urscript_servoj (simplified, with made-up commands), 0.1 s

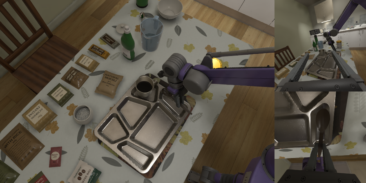R joints 19 34 133 5 106 -171, 386 -303 72, -33 17 -93, -46 -89 0, 15. L joints 21 30 135 87 101 77, 471 123 285, 18 -98 -7, -98 -17 -11, 80. Torso joints 311. Camera 468 64 904, 13 -39 -91, -94 -34 1
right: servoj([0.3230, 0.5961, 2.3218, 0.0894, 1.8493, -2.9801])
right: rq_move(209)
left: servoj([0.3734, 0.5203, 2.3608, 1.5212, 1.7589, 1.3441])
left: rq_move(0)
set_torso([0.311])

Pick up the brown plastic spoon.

right: servoj([0.3153, 0.5945, 2.2030, 0.1473, 1.8914, -2.8602])
right: rq_move(255)
left: servoj([0.3731, 0.5214, 2.3604, 1.5207, 1.7585, 1.3446])
